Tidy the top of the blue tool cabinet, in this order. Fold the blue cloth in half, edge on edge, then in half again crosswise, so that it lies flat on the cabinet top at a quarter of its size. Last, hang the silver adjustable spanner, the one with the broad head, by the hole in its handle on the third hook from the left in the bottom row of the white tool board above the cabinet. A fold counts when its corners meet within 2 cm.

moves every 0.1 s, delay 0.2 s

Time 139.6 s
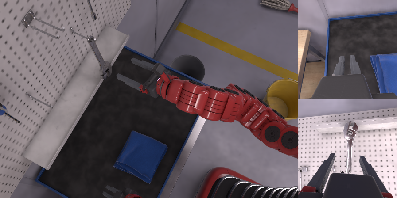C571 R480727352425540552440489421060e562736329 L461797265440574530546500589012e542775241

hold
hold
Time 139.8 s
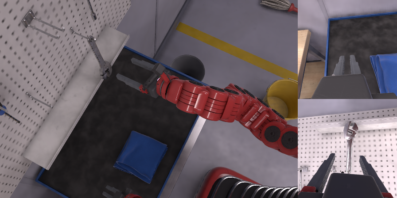C571 R480727352425540552440489421060e562736329 L461797265440574530546500589012e542775241

done
